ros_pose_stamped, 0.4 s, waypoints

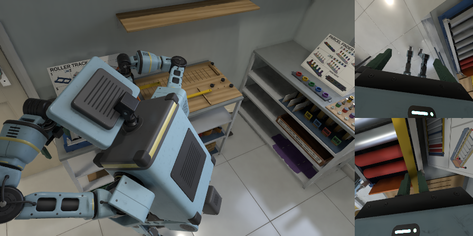R 397 -430 897, 0 0 -100, 70 -71 -1, 19. L 413 129 1066, 0 0 -100, 0 -100 0, 110. Base. Camera -164 510 1880, 16 -64 -75, -95 -31 7
right_pose: {position: {x: 0.3975, y: -0.4297, z: 0.8965}, orientation: {x: -0.926, y: -0.378, z: 0.001, w: 0.002}}
right_gripper: {position: 0.0190}
left_pose: {position: {x: 0.4128, y: 0.1285, z: 1.0657}, orientation: {x: -1.000, y: -0.001, z: 0.000, w: 0.000}}
left_gripper: {position: 0.1100}
base: {forward: 0.0000, left: 0.0000, turn_left: 0.000}

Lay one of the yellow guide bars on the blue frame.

right_pose: {position: {x: 0.5091, y: -0.3439, z: 0.8968}, orientation: {x: -0.926, y: -0.378, z: -0.001, w: 0.001}}
right_gripper: {position: 0.0096}
left_pose: {position: {x: 0.4128, y: 0.1287, z: 1.0657}, orientation: {x: -1.000, y: -0.001, z: 0.000, w: 0.000}}
